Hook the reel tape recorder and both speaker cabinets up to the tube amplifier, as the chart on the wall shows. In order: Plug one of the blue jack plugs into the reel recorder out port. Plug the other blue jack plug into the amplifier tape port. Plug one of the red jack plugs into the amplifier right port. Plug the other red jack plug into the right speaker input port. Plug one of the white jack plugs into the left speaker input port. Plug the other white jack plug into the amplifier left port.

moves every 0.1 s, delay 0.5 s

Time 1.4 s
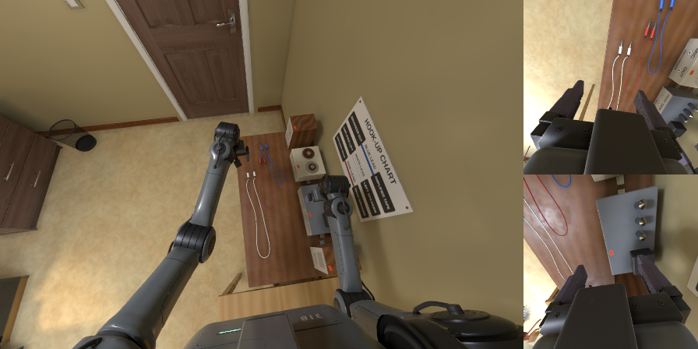C569 R565700297500600500599500514094e567651207 L471684340500600500599500514094e454632251 E492569

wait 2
L497503499501501500500
L493506497502501499500
L489510495502502498500
L484514493503503498500
L479517491505504498500
L474519486506504498500
L469520483508505499500e485518469
L464520479509506500500e483518465
L459519473509506500500e483518459
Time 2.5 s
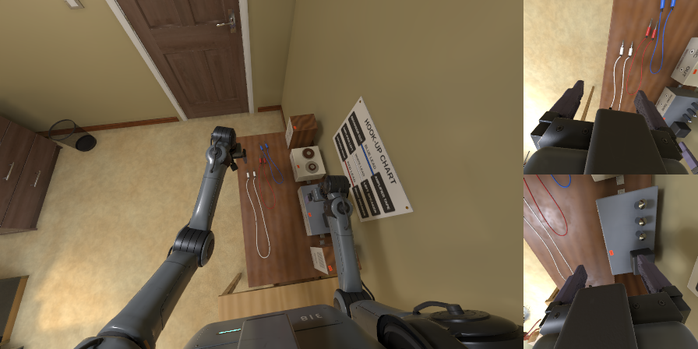C569 R565700297500600500599500514094e567651207 L468688338502600503599498512094e453635248 E492569

L457517467509507501500e484517455
L454514462509509503500e483514451
L453509456509511504500e481510447
L454504450509512505500e481506444
L457499446508513506500e481502443
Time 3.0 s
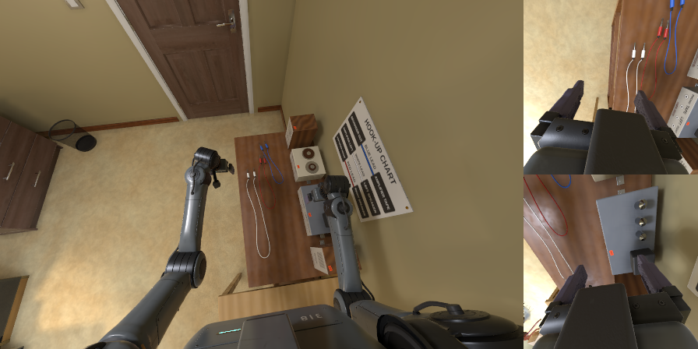C569 R565700297500600500599500514094e567651207 L451698329505599517600495501094e446644232 E492569

L461495443506514507500e482497443
L465492441505513506500e484493444
L470491441504510504500e487489446
L474491442e490487449
L476492446502498499500e494484453
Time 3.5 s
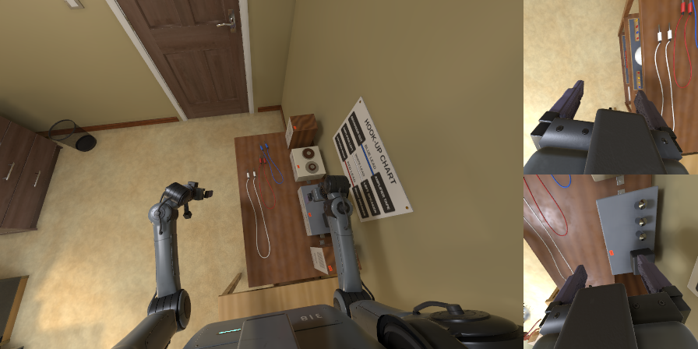C569 R565700297500600500599500514094e567651207 L426703305503594533598504481094e436651204 E492569

L476493451503493496500e499483456
L475494455503488494500e502482460
L473493459504484493500e505481464
L472493463504482494500e507481467
L473492468504482495500e507483472
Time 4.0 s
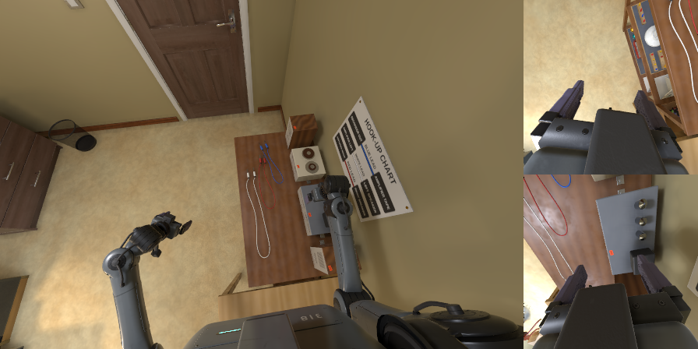C569 R565700297500600500599500514094e567651207 L408698272501592540593514466094e428646173 E492569

L475492472505483496500e508485477
L478492476504486497500e507487481
L483493481503490498500e505489486
L487495488503493499500e504492491
L493498493501496499500
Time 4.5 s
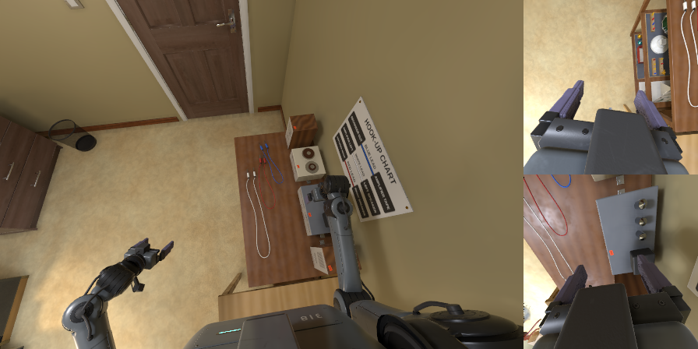C569 R565700297500600500599500514094e567651207 L394694248499588547600505493094e430636151 E492569

L498499497
hold
hold
R500499500501500500500
R499496499505500501500
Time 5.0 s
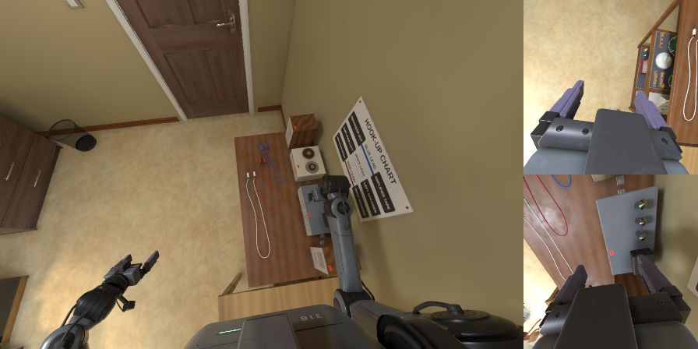C569 R565700297500600500599500514094e567651207 L384690238493585552599500514094e433629142 E492569

R497492498509500501500
R496488496512500502500
R495484495514500502500
R494479493515499502500
R493476491515499502500
R494477491511500502500
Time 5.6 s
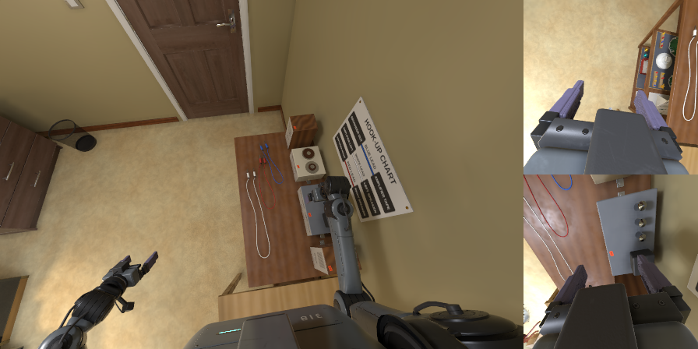C569 R565699297499600503599500514094e567651205 L384690238493585551599500514094e433629141 E492569

R496481491505500501500
R497489495502500500500
hold
R500500500
hold
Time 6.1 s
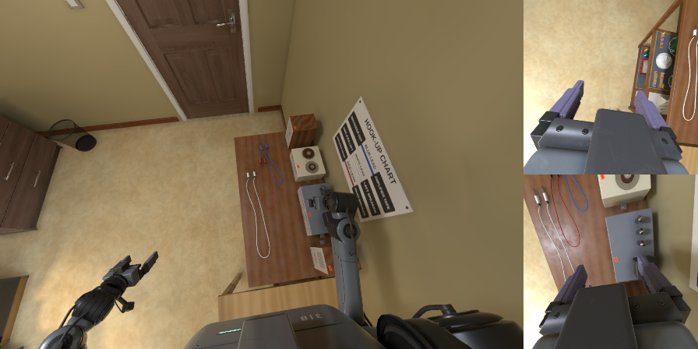C569 R562689294496596529599500515094e561646188 L384690238493586551599500514094e433629141 E492569

hold
B500501496
B500502489
B500503482
B499505475
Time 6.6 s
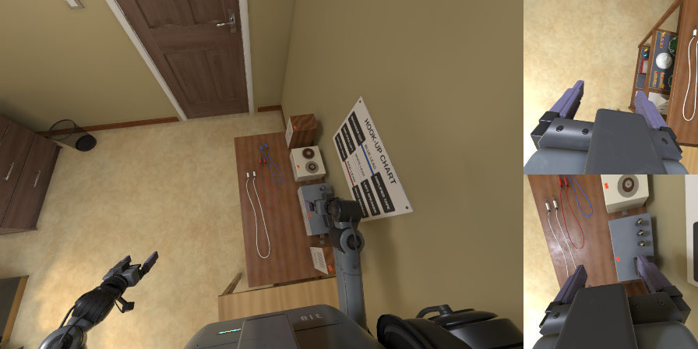C569 R561683291495594534599500515094e560645183 L384690238493586551599500514094e433629141 E492569

B499507468
B499508461
B499509454
B499510448
B499512443
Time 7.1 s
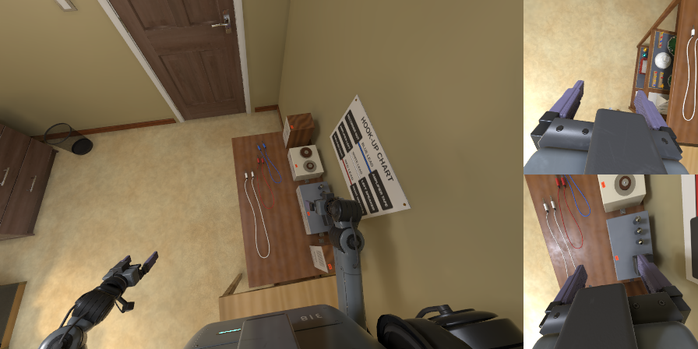C569 R561683291495594534599500515094e560645183 L384690238493585551599500514094e433629142 E492569

B499513438
B499513433
B499514429
B499515425
B499515423
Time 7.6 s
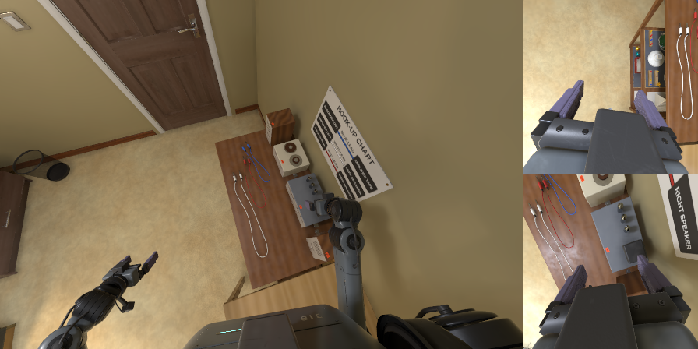C569 R561683291495594534599500515094e560645183 L384690238493586551599500514094e433629142 E492569

B499516421
B499516419
B500516418
B500516419
B499516420
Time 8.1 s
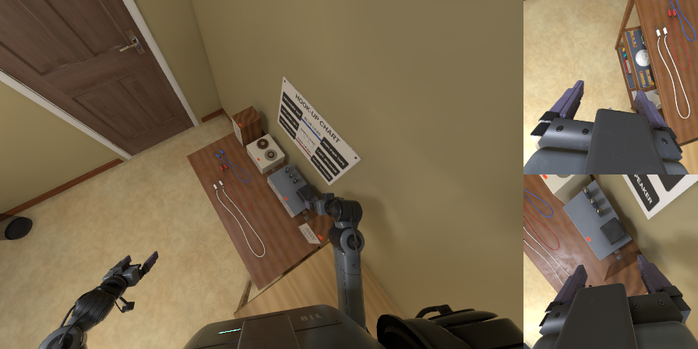C569 R561683291495594534599500515094e560644183 L384690238493586551599500514094e433629142 E492569

B498516421
B499516422
B499515425
B499514428
B499513433
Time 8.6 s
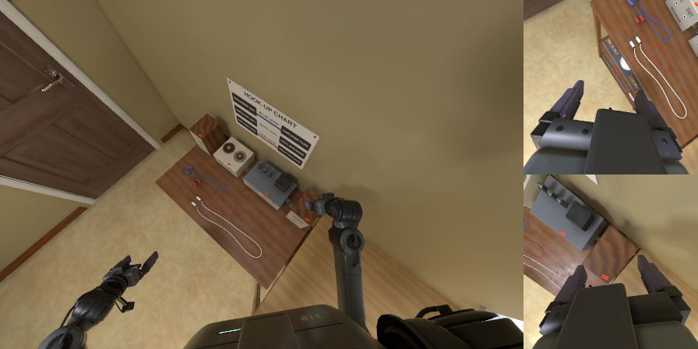C569 R561683291495594534599500515094e560645183 L384690238493586551599500514094e433629142 E492569

B499513437
B499512442
B499510448
B499509454
B499508460
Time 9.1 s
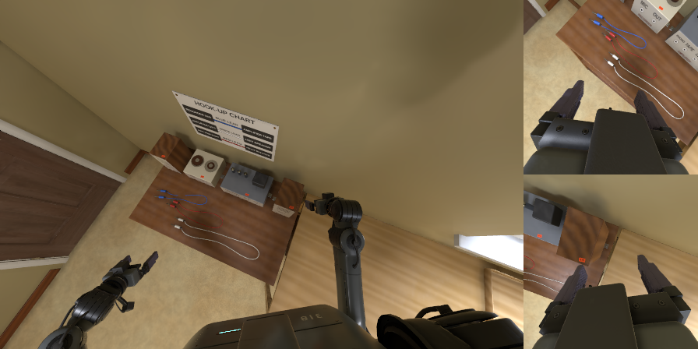C569 R561683291495594534599500515094e560644183 L384690238493586551599500514094e433629142 E492569

B500507466
B500505474
B500504481
B499502488
hold
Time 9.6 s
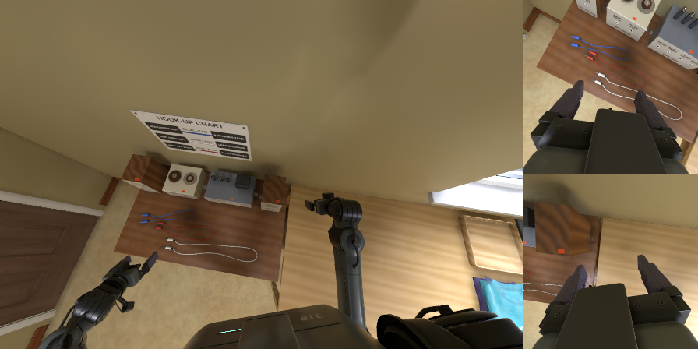C569 R561683291495594534599500515094e560644183 L384690238493586551599500514094e433629142 E492569

hold
hold
hold
hold
E502500
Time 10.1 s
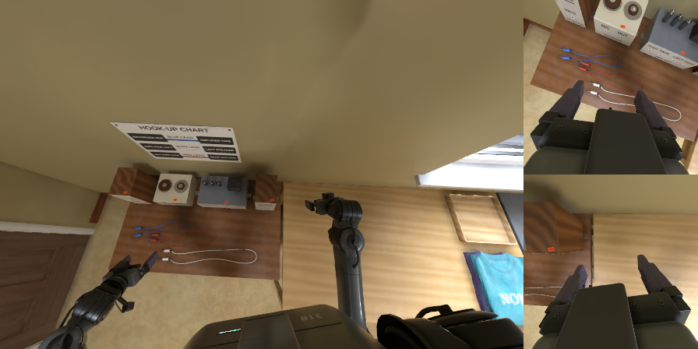C569 R561683291495594534599500515094e560645183 L384690238493586551599500514094e433629141 E492569

E517499
E544498
E578496
E608495
E629493
E636493
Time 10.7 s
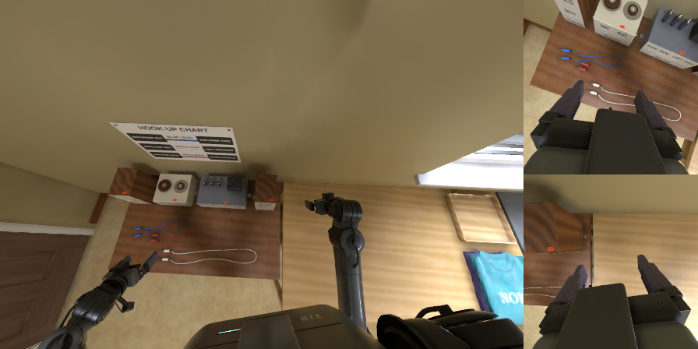C569 R561683291495594534599500515094e560645183 L384690238493585551599500514094e433629142 E492569

E628493
E607495
E575496
hold
hold
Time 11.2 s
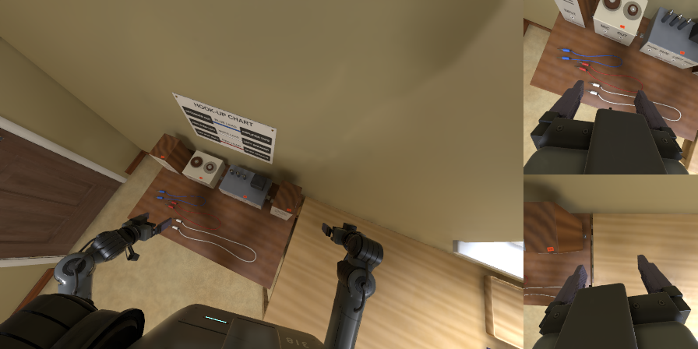C568 R578684261510594533596500472094e532645163 L395690286515586550596500472094e399629178 E517568

hold
hold
hold
hold
hold
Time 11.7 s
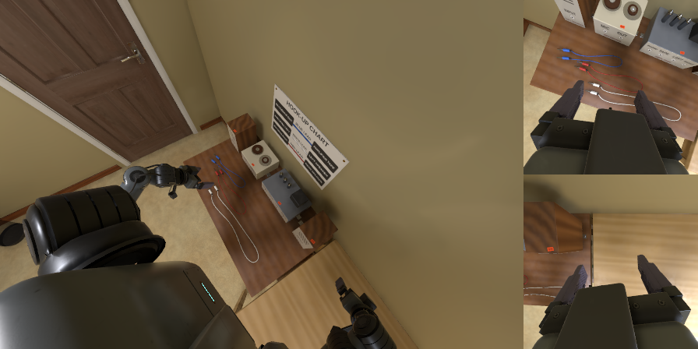C566 R580684217525594523568500427094e490645157 L436691333538586535568500426094e384629239 E548566

R500501500 L500501500
R500505500e500505500 L500505500e500505500
R500510500e500511500 L500510500e500511500
R500515500e500516500 L500515500e500516500
R500520500e500519500 L500520500e500519500
R500525500e499520501 L500525500e501521499
R500525500e499520501 L500525500e502521499
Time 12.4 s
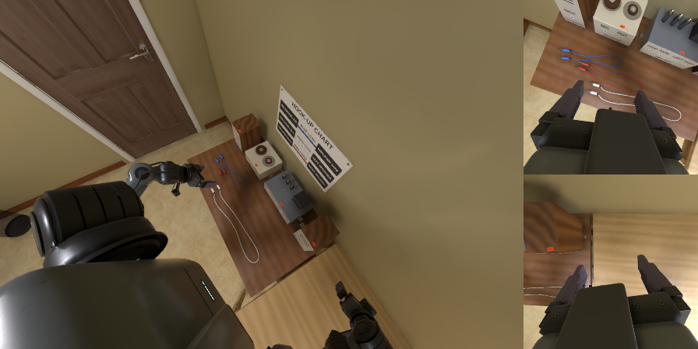C566 R579684215526594523566500425094e488645157 L438691334539586534566500425094e384629241 E549566

R500522500e499519500 L500522500e501520499
R500518500e500519500 L500518500e500519500
R500518500e500519500 L500518500e500519500
R500518500e500520500 L500518500e500519500
R500519500e500520500 L500519500e500520500
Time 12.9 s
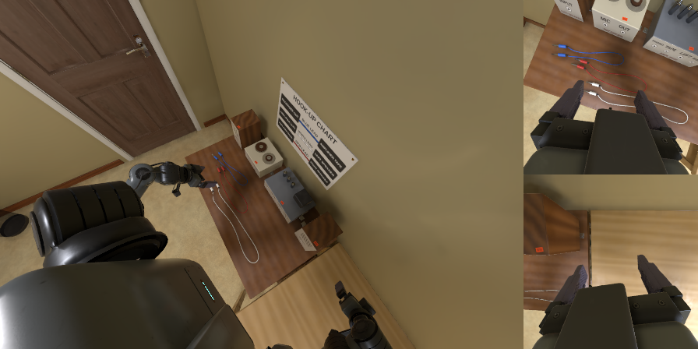C566 R579686215526594523566500425094e488644157 L438692334539586534566500425094e384628241 E549566

R500520500e500520500 L499520500e500520500
R500521500e500520500 L500521500e500520500
R500519500e500520500 L500519500e499520500
R500520500e500520500 L500520500e500520500
R500520500e500520500 L500520500e500520500
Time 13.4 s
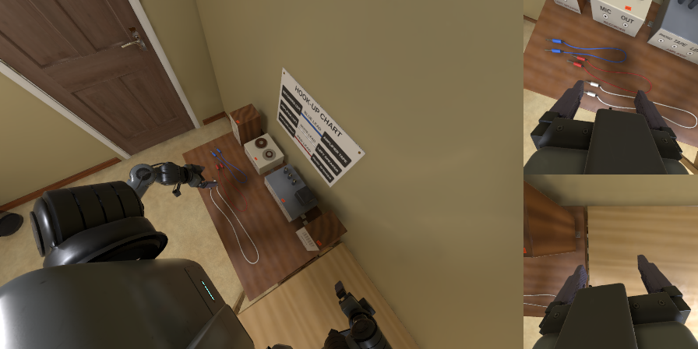C566 R579686215526594523566500425094e488644157 L438692334539585534566500425094e385629241 E549566

R500519500e500520499 L500519500e500520500
R500519500e500520499 L500519500e499519500
R500519500e500520500 L500520500e499520500
R500520500e500520500 L500520500e500520500
R500518500e500520500 L500518500e500519500
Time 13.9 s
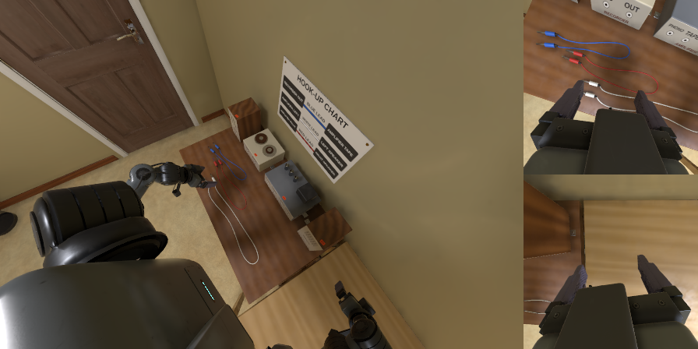C566 R579686215526594523566500425094e488644157 L438693334539586534566500425094e385629241 E549566

R500514500e501520499 L500514500e498518501
R500508500e501514499 L500508500e498512501
hold
hold
hold
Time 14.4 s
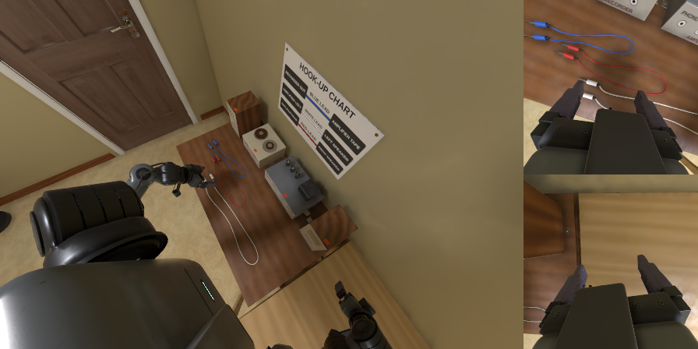C566 R579686215526594523567500425094e488644157 L438692334539585534566500425094e384629241 E549566

hold
hold
L500501506500496500460
L499502513500492500460
L499503519500487500460
L499504524499483500500
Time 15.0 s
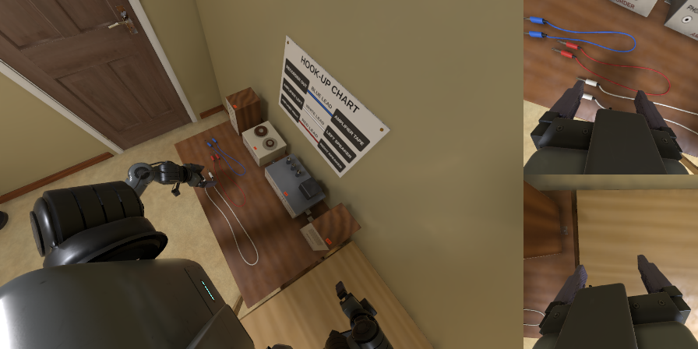C566 R579684215526594523566500425094e488645157 L438691334539585534566500425094e384629241 E549566

L499505526499482500500
L499504527500482500460
L498504526500481501460
L498504526499481501473
L498504526499482500500
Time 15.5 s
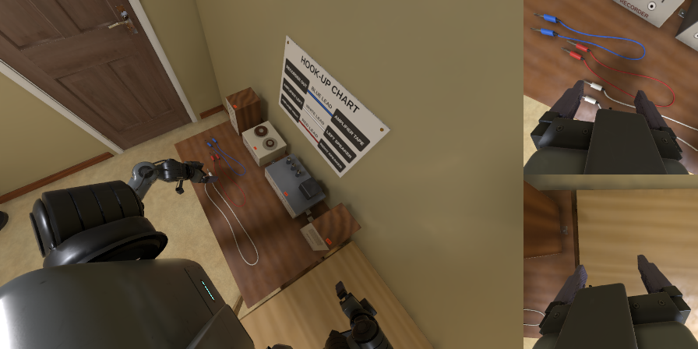C566 R579684215526594523566500425094e488645157 L437692341533586539577499436093e387632242 E549566

L498504526500482500500
L498504525500482501500
L499504525500482500500
L498504526500481500500
L498504525500481501500
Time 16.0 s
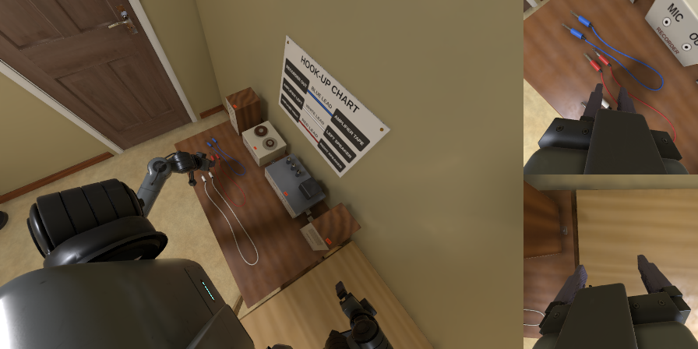C566 R579684215526594523566500425094e488645157 L436694356518586547594499467030e396640249 E549566

L498504525500482501500
L498504525500482500500
L498503525500482500500
L498503524499482500500
L498504524499482500500
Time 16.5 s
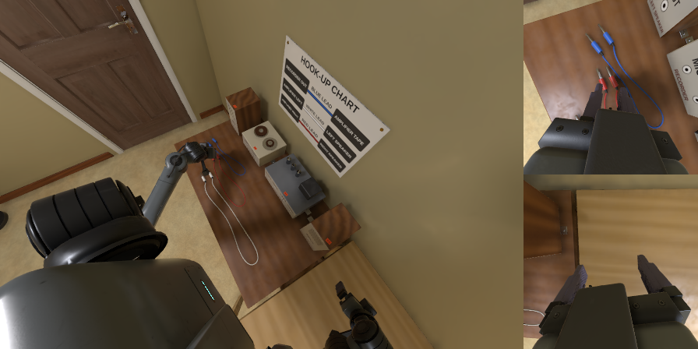C566 R579684215526594523566500425094e488645157 L435697370500587550600499502030e403645258 E549566

L499504524500482500500
L499503524500482501500
L499503523500482501500
L499503521500484500500
L499503516500487500500
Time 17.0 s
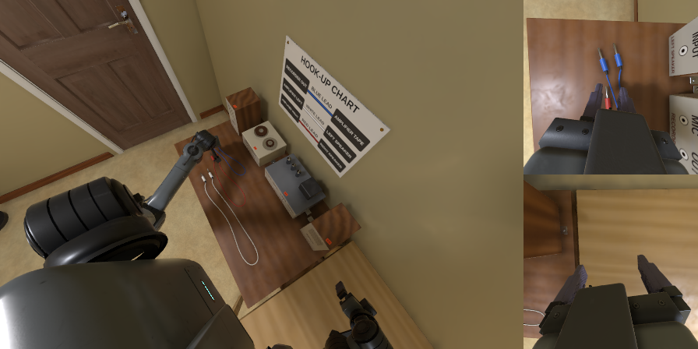C566 R579684215526594523566500425094e488645157 L434699384483588545593499536030e406645274 E549566

L499503512499491500500
L500502509499494500500
L501501504500496500500
L500500501
hold
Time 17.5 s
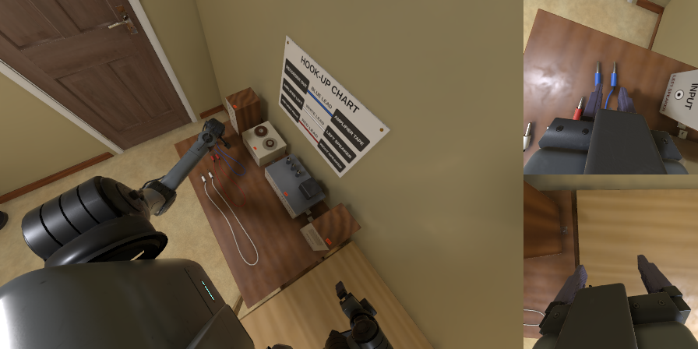C566 R579684215526594523566500425094e488645157 L433701396469588537576500565030e413643292 E549566

hold
L499508501
L497518503
L496524504
L496525505500499500500
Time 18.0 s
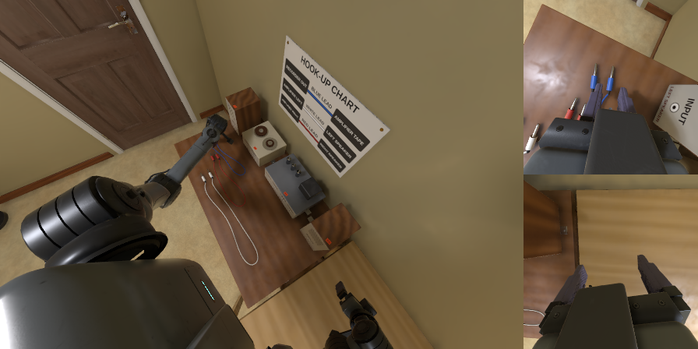C566 R579684215526594523566500425094e488645157 L433702399466588534570500571030e417641299 E549566

L496520504
L498512502
L499506500
hold
hold
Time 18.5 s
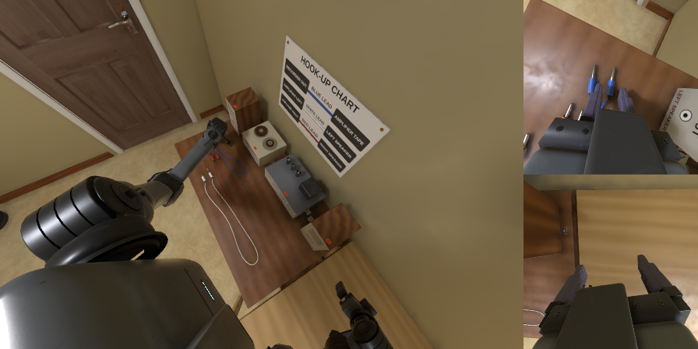C566 R579684215526594523566500425094e488645157 L432710401465588533570501571030e419641300 E549566

L500500500500500500470
hold
hold
hold
hold
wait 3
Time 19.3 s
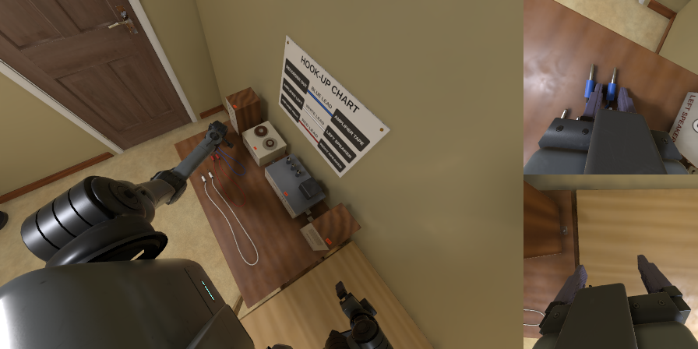C566 R579684215526594523566500425094e488645157 L431715402465588533570501572030e421641302 E549566

L500489500
L501478500500501500500
L504474497500507500500
L508474494500513500500
L510479491500516500500e484504483
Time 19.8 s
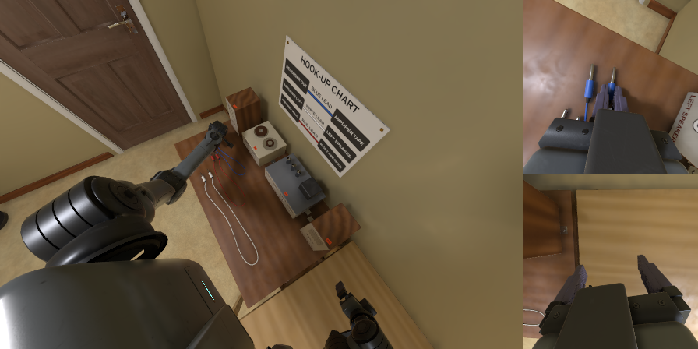C566 R579684215526594523566500425094e488645157 L431715402465588533570501572012e421641302 E549566

L512485491500518500500e487504483
L512492491500518500500
L513498491500518499500
L513501490500518500500
L513500491500518500500
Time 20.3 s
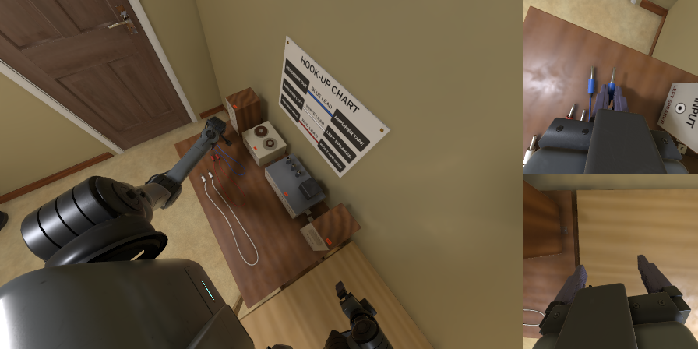C566 R579684215526594523566500425094e488645157 L433704400469588537577500564012e416642297 E549566

L513500491500519500500
L513500490500519500500
L513501489500518500500
L513500490500518499500
L513501490499518499500
